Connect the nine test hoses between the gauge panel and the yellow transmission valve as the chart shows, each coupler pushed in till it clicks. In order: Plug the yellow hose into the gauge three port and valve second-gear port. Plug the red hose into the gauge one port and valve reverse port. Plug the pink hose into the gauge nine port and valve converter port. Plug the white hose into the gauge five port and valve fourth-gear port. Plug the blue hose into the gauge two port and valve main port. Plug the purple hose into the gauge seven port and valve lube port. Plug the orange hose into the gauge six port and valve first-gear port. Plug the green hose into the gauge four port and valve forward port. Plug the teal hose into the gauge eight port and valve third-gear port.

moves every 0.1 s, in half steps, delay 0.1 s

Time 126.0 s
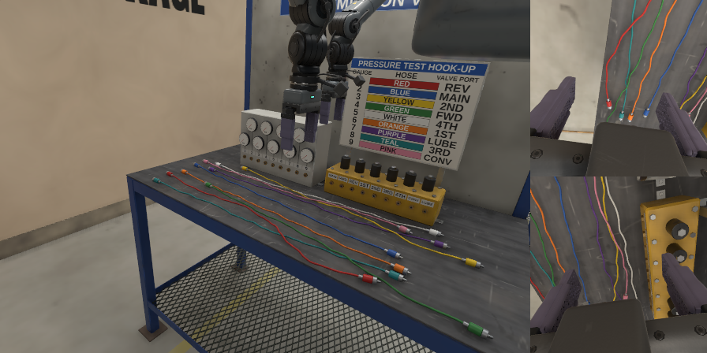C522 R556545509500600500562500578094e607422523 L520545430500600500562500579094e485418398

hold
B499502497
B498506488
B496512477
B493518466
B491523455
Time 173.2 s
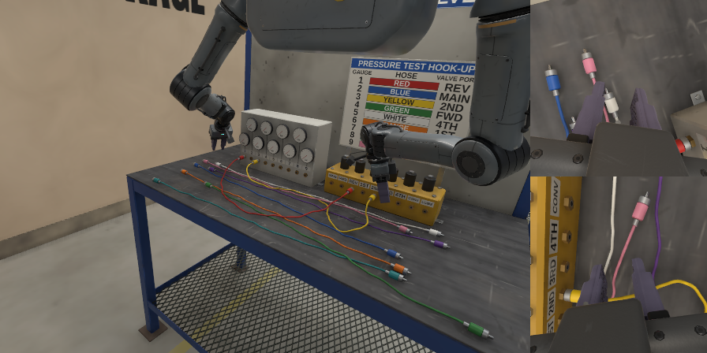C522 R600598469530595492463504407031e606534388 L446598590478585548590499543032e444521480

R517506474497536500500 L476506506500470500500
R517506474496536501500 L476506503500470500500
R517506474494534500500 L476506503500468500500
R520508474496534498500 L476508506501468501500
R520510474497534500500 L476510506501470501500
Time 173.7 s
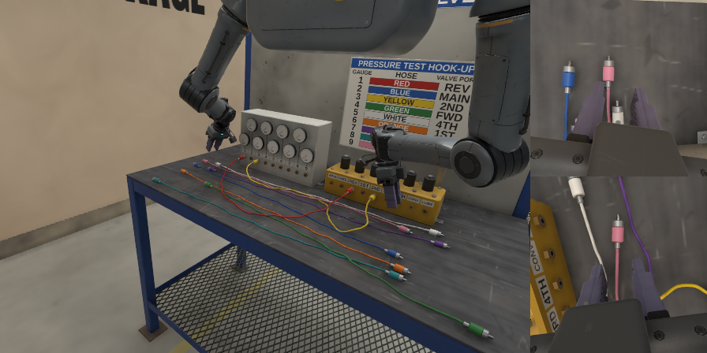C522 R605600462525594479434501425031e605535386 L439600591465585539573500568032e449523485

R521516473497528500500 L478514506500476500500
R524526476499518499500 L481522509500486500500
R519524483500508500500 L485522508499494501500
R509512492500502500500
hold
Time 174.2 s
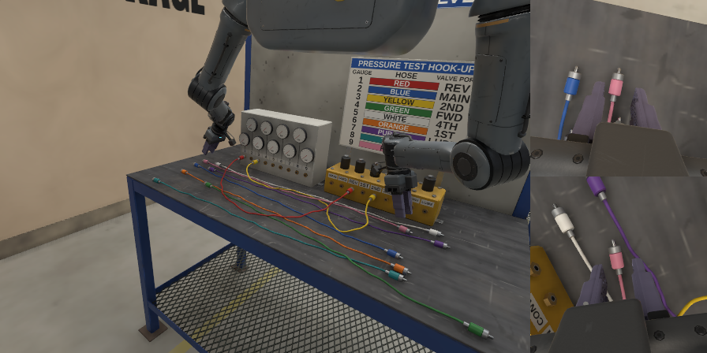C522 R611605456521594473421500439031e603535384 L434604593458585533562500579032e454523492

hold
hold
R507514496 L491516508500502500500
R515532489 L482532516500504500500
R515540489500498500500 L482538516501506499500
R510540493 L485542511
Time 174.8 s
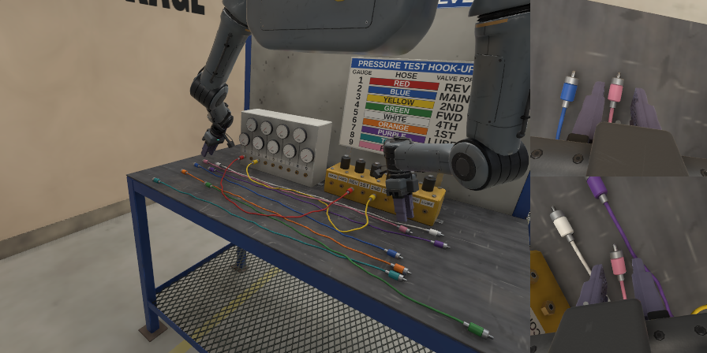C522 R613609455521594473421500439031e602536383 L432608595459585533563500578032e456522495

R506536495 L491538505500502500500
R503530497 L496528504
R500518500 L499518501
R499508501
hold
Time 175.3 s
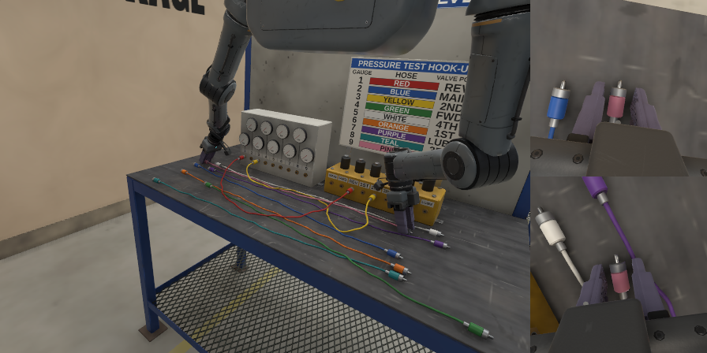C522 R614617454521594473422500438031e599536385 L430617597460585534565500576032e461520503

R499504501500500500469 L499500499500500500468
hold
L499500501
hold
hold
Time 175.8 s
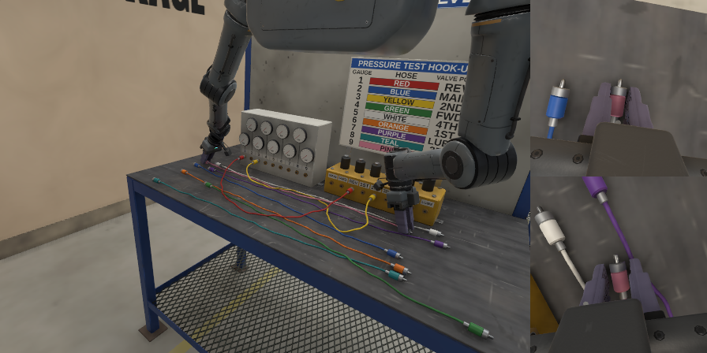C522 R614617454521594472422499438019e598536385 L430617597460585534565500576017e461520503

hold
R501500501 L501496499
R497484505501496499500 L507474496e473504473
R494466511501490499500 L516450488
R494466511500480500500 L537438472500504500500
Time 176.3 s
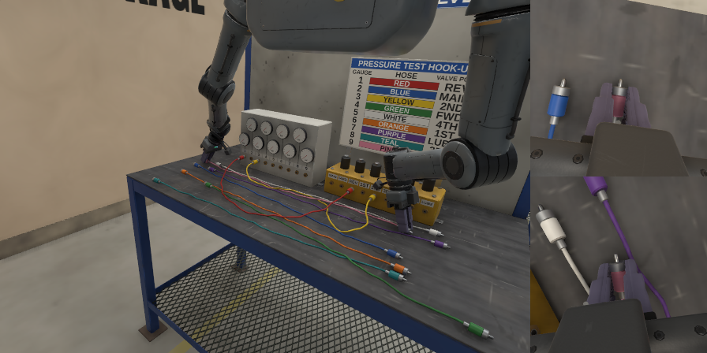C522 R614616454522594473422500437016e599536385 L431615596460585534565500576016e458520500

R500474508500470500500 L557440459500510500500
R501480507500464500500 L571456453500522500500
R501482507500464500500 L572470454500532500500
R500480508500466500500 L573482456500538500500
R500480506499466501500 L575490454499538499500e471494453
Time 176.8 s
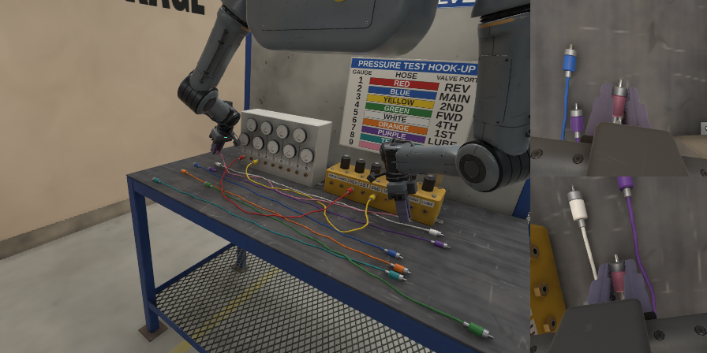C522 R613609457528594481443500418016e605535381 L446600586465585541576500565016e448524480

R501482507499464501500 L576492456499538499500
R500482508501464501500 L573490456500538500500
R500482508501464501500 L575492454500538500500
R503482506500466500500 L575492454500536500500
R503480506500466500500 L573490456500536500500
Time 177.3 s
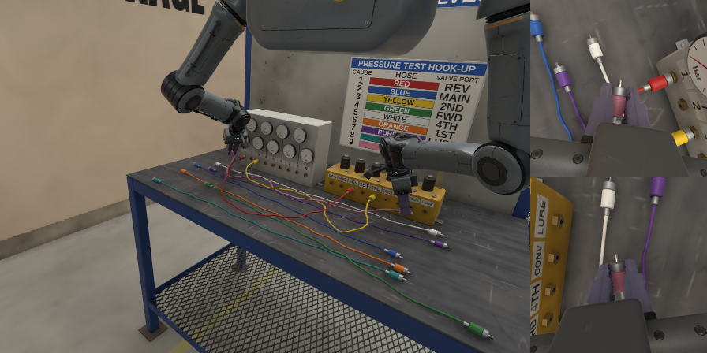C522 R613603459533594491474500403016e610534377 L466597573482585550594500533016e440521469

R504480507500464500500 L573490456499538499500e475480487
R503482506500464500500 L573492453499538499500
R504482507500466500500 L572490454500536500500
R505482506500466500500 L573490453500536500500
R507482505500464500500 L575490454500538500500
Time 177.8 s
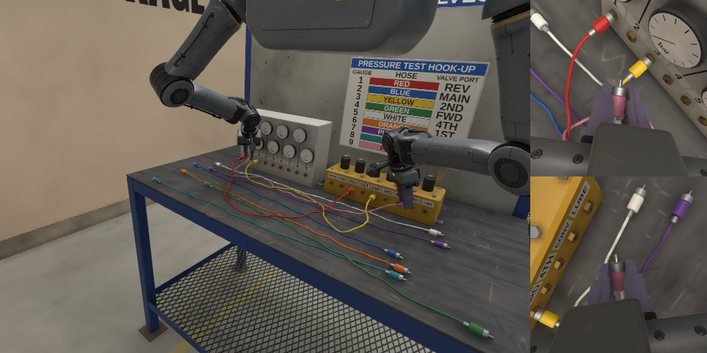C522 R614598461534594502508500400016e614532372 L487595560500585553600500499016e434516465

R507482505500464500500 L573490453500538500500e485486508
R511484506500464500500 L573492450499536499500e488488511
R511494509500464500500e501498483 L573490453499536499500
R512504511500466500500e503498489 L575490452500538500500
R511510509501466501500e502498490 L575490452501538499500
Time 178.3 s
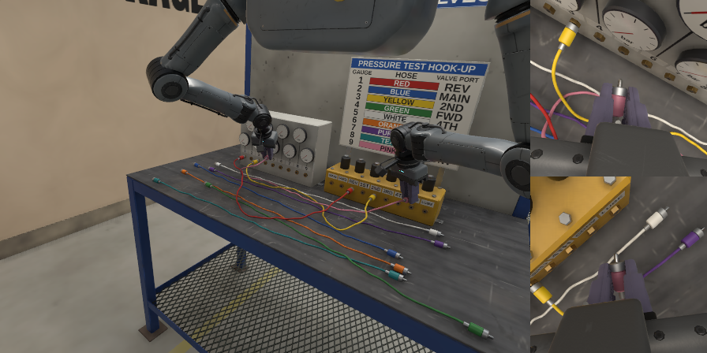C522 R616594463531594514541500409016e615531367 L507592547519585549593500464016e431513467

R507516507501464501500e501498489 L576494450499536499500
R505518506500464500500e505496493 L582506448499526499500
R505518509500466500500 L588520451500516500500
R507522507500468500500 L578544465500508500500
R505530509500472500500 L559564482
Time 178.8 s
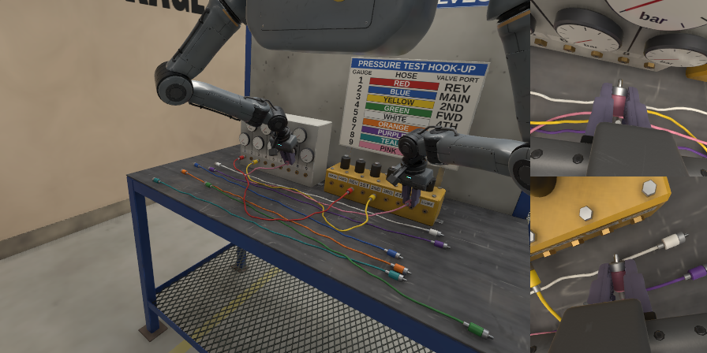C522 R618598465525594524569500428016e616530365 L530593533532585542579500439016e436517470

R507538510500482500500 L536562495
R508540509 L518548502
R503526506 L507528505
hold
hold
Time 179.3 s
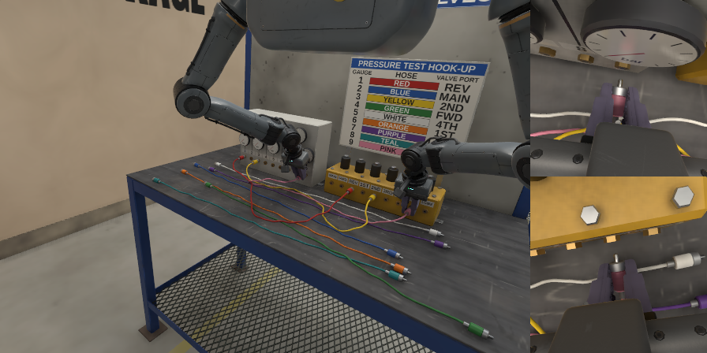C522 R620607467521594527579500438016e619529367 L539606532533585542579500438016e447525470

hold
R505498506 L503500506
R509498513 L508500512
R512498516 L512500516
R511498515 L512500516
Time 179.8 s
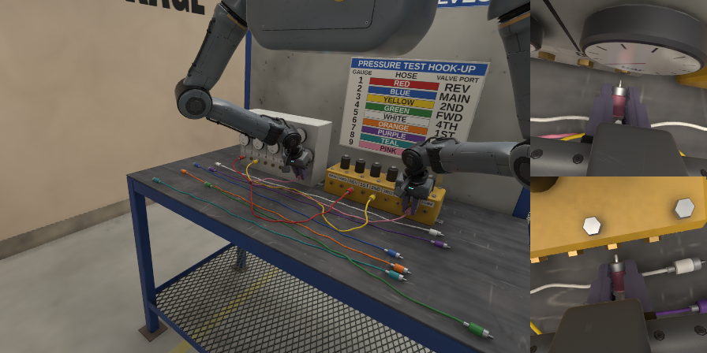C522 R621607469521594527579500438016e619530368 L540606533533585542579500438016e448525471

R511500515 L511500512
R515500516 L513498518
R519500521 L519498524
R523500528 L521496529
R525500531 L521496529
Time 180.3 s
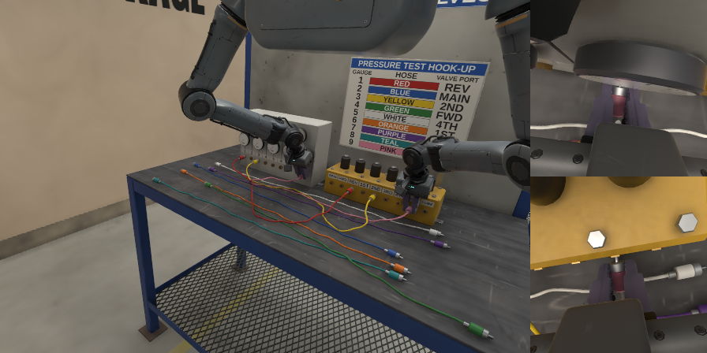C522 R622607471521594526579500438016e618530371 L542607535532586541579500438016e451527473

R524498530 L522496531
hold
R517498522 L517496522
R512498513 L511496515
R505498506 L504496507
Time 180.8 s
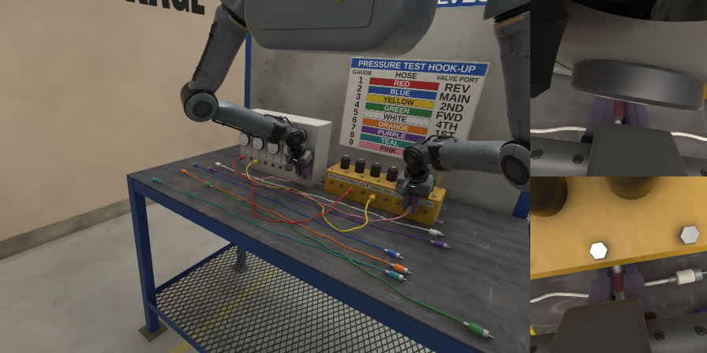C522 R623607472520595525579499438016e617531373 L543607536531586540579500438016e452527473

R501498501 L500496500
R497498497 L496496496
R497498494 L496496496
hold
hold
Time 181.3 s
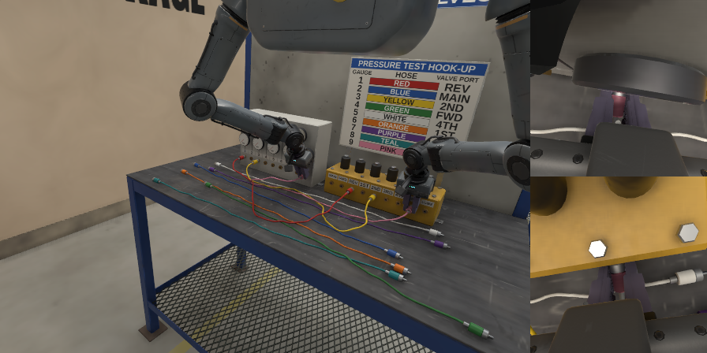C522 R623607472521594527579500438016e618530371 L543607536533585541579500438016e451527472

R496498496500500500512 L496496496500500500512
hold
hold
hold
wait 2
R500490497500502500500 L496488498
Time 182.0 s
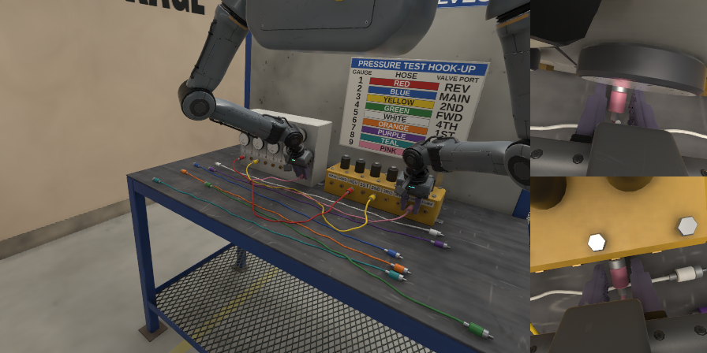C522 R622607471521594527579500438028e618530370 L542606535533585541579500438028e450526472

R496474490500504500500 L483466493
R494472487500510500500 L460454501
R496478490500518500500 L435454518500496500500e445462498
R499484493500526500500 L425466530500486500500e451466496
R500488492500530500500 L427482536500474500500
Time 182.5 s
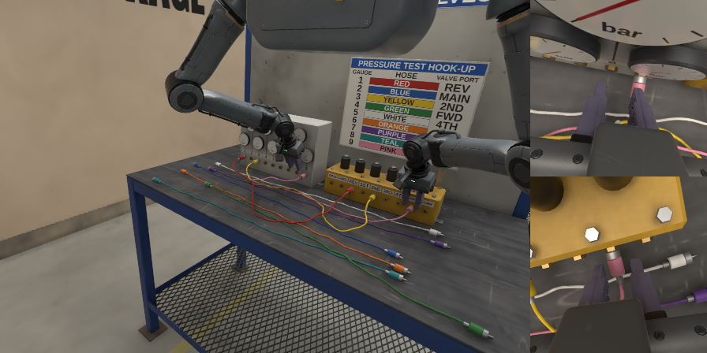C522 R622601469524594525572500430028e616530368 L531596537531585543580500441028e441521471

R505488488499530499500 L434494538500466500500
R505486488499532499500 L437500538500464500500
R503488489500532500500 L439504536500464500500
R505490488500532500500 L441504537501464501500
R508492485500532500500 L441504537501462501503
